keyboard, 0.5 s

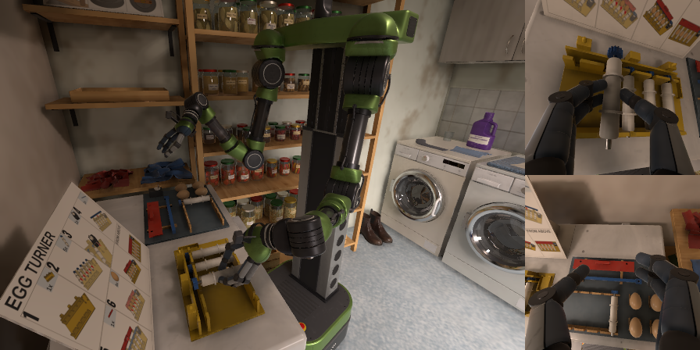R -363 280 920, -60 71 -37, -53 0 85, 65, tips 0 -42 145, 12 40 147, -12 40 147. L -83 458 485, -69 72 -10, -39 -25 89, 16, tips 0 17 144, 12 -16 146, -12 -16 146. Base. Camera 1388, 1 37 93, 100 -2 0

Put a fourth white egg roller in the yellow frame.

L> d1 f5 s2 x15
